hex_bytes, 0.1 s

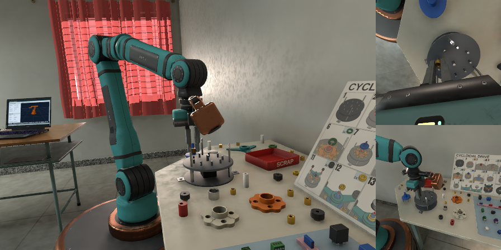R 6 193 712, 0 100 0, 99 0 14, 13. Camera 282, -1 17 99, 100 6 0

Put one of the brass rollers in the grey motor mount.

800800800800800800FFA
